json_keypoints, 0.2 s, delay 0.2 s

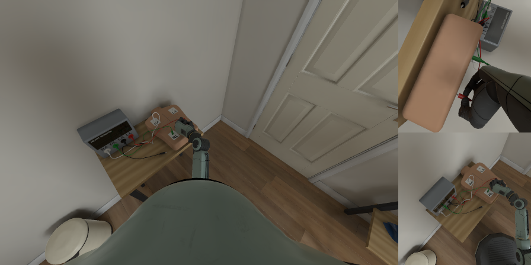R 679 68 100, 94 -15 -29, 16 99 2, 0, tips 21 45 128, 25 67 131, 8 54 75, -14 52 67. Base. Camera 103 -2 749, 60 -2 -80, -3 -100 0
{"arm": {"points": [565.4, 85.1, 135.1, 677.2, 57.7, 99.7, 680.4, 77.5, 100.1], "thumb": [20.9, 44.7, 128.4], "index": [24.6, 67.3, 131.0], "middle": [8.1, 54.4, 75.3], "ring": [-13.7, 51.6, 66.9]}, "base": [0.0, 0.0, 0.000]}

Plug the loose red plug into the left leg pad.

{"arm": {"points": [562.3, 83.7, 121.4, 674.4, 56.3, 87.0, 677.6, 76.0, 87.5], "thumb": [23.9, 68.7, 113.4], "index": [29.6, 42.3, 113.0], "middle": [8.1, 54.4, 74.6], "ring": [-13.7, 51.5, 66.8]}, "base": [0.1, 0.0, 0.000]}
